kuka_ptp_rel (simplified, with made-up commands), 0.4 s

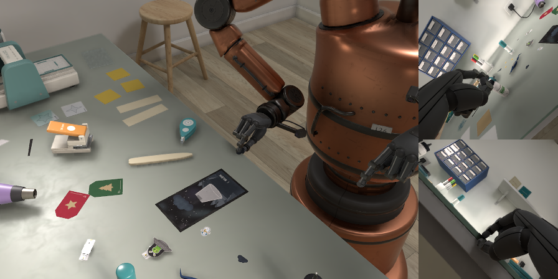R joints 62 94 13 119 -60 -100 -54, 394 -196 -3, 82 -6 -57, 57 -5 82, 0, tips 14 36 102, 13 53 104, 5 37 57, -8 35 51. L joints -39 56 -55 132 147 60 -153, 485 130 153, 31 -11 -95, -89 33 -33, 0, tips 28 -66 80, 24 -92 102, 4 -34 54, -8 -31 49. Torso joints 202. Camera 1056 185 643, -63 -45 -63, -58 81 0

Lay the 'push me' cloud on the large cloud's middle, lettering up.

R: PTP_REL {A1 0.05, A2 -0.10, A3 -0.08, A4 0.34, A5 -0.10, A6 -0.16, A7 -0.19}
